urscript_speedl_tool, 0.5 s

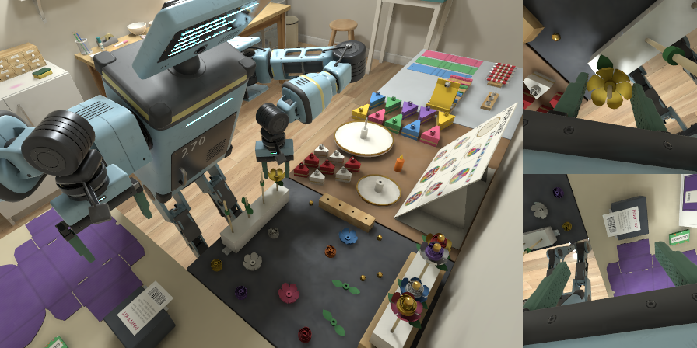R -297 455 346, 0 100 0, -65 0 -76, 110. L 0 686 725, 2 100 0, -100 2 3, 55. Base. Camera 819, -5 68 73, 100 7 0

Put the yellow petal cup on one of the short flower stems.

speedl(in_tool([0.000, 0.000, 0.000, 0.00, 0.00, 0.00]), a=5) # right
rq_move(0) # right
speedl(in_tool([0.000, 0.000, 0.003, 0.00, 0.00, 0.00]), a=5) # left
rq_move(97) # left
set_base([0.000, 0.000, 0.000])
